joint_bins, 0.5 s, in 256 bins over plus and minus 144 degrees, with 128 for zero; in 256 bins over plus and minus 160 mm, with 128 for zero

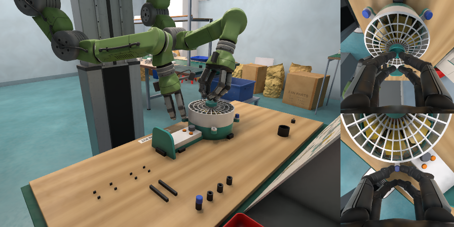R joints -35 -50 72 76 152 100 -131, 349 8 69, 18 19 -97, 71 -70 0, 7, tips 18 -11 146, 18 12 146, -18 5 145, -18 -5 145. L joints -2 -33 74 67 157 132 -39, 428 79 141, 1 -42 -91, 100 1 1, 3, tips 18 10 147, 18 -10 147, -18 -10 146, -18 10 147. Torso joints 768. Base. Camera 853 -475 351, -70 61 -37, 67 75 -2

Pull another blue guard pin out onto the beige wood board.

128 127 130 129 127 130 127 0 128 130 126 128 125 125 128 126 125 128 130 125 128 128 128 128 128 128 128 22 128 128 128 128 127 128 128 128 128 128 128 128 128 128 128 128
